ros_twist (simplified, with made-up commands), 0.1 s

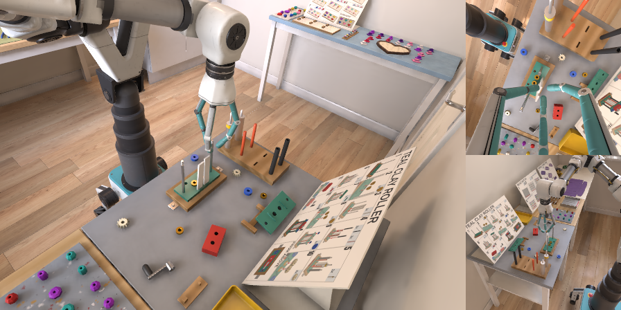R 495 -57 170, -2 -2 -100, 100 -5 -2, 19, tips 0 -17 200, 14 8 199, -13 8 199. Base. Camera 835 -450 637, -41 60 -69, 76 64 10

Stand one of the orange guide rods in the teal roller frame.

twist: {linear: {x: -0.005, y: 0.232, z: -0.002}, angular: {x: 0.04, y: -0.03, z: -0.64}}
gripper: {position: 0.019}
thumb: {thumb_x: 0.000, thumb_y: 0.000, thumb_z: 0.000}
index: {index_x: 0.000, index_y: 0.000, index_z: 0.000}
middle: {middle_x: 0.000, middle_y: 0.000, middle_z: 0.000}
cmd_vel: {linear: {x: 0.000, y: 0.000}, angular: {z: 0.00}}
